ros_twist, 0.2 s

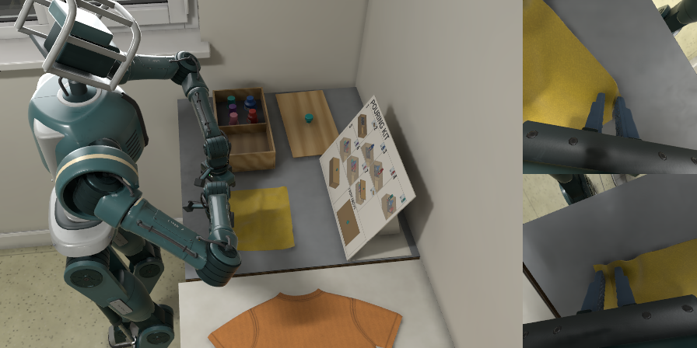R 323 -95 14, -1 0 -100, 18 98 0, 16. L 350 79 14, -1 0 -100, -50 87 0, 17. Base. Camera 206 -1177 1421, 15 68 -72, 98 -20 1

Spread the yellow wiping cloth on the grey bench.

right_twist: {linear: {x: -0.003, y: -0.020, z: 0.000}, angular: {x: 0.00, y: 0.00, z: 0.00}}
right_gripper: {position: 0.025}
left_twist: {linear: {x: -0.011, y: 0.019, z: 0.000}, angular: {x: 0.00, y: 0.00, z: 0.00}}
left_gripper: {position: 0.025}
cmd_vel: {linear: {x: 0.000, y: 0.000}, angular: {z: 0.00}}
